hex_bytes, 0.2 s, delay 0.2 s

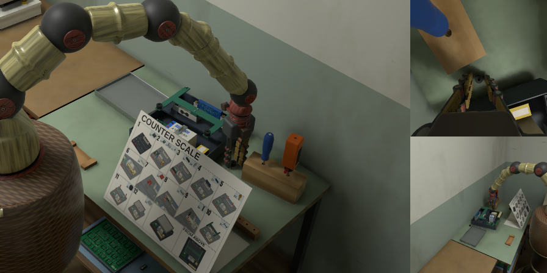R 196 1345 1425, 1 100 0, -84 0 -54, 32. Base. Camera 1367, 5 66 75, 100 -8 0

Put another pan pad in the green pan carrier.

800800800800800800ECD800800800
